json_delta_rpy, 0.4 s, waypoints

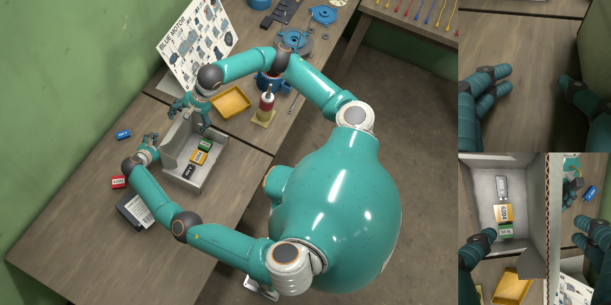R 515 -55 1048, 26 19 -95, 96 7 27, 90, tips 0 -54 146, 12 53 147, -12 53 147. L 629 -39 836, 9 -80 -59, -100 -9 -3, 52, tips 0 36 145, 12 -34 147, -12 -34 146. Base. Camera 124 471 2086, 19 -42 -89, -87 -48 5

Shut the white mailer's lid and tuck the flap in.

{"right": {"position": {"x": -27.4, "y": 1.1, "z": -2.2}, "rotation": {"roll": 0.0, "pitch": 0.9, "yaw": 0.0}, "grip": 0.72, "thumb": {"thumb_x": 0.0, "thumb_y": -0.3, "thumb_z": 0.0}, "index": {"index_x": 0.0, "index_y": 0.4, "index_z": 0.0}, "middle": {"middle_x": 0.0, "middle_y": -0.3, "middle_z": -0.2}}, "left": {"position": {"x": -1.1, "y": -0.1, "z": -1.0}, "thumb": {"thumb_x": 0.0, "thumb_y": 0.0, "thumb_z": -0.1}, "index": {"index_x": 0.0, "index_y": -0.3, "index_z": 0.1}, "middle": {"middle_x": 0.0, "middle_y": -0.3, "middle_z": 0.0}}, "base": {"forward": -0.1, "left": -0.1, "turn_left": 0.0}}
